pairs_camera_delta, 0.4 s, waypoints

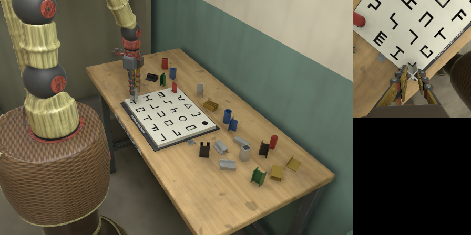R -194 -127 1437, -4 79 61, -28 58 -77, 24. Base. Camera 876, 4 -79 -61

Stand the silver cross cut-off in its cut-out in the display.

position x=-1 y=+13 z=+11 grip=-23
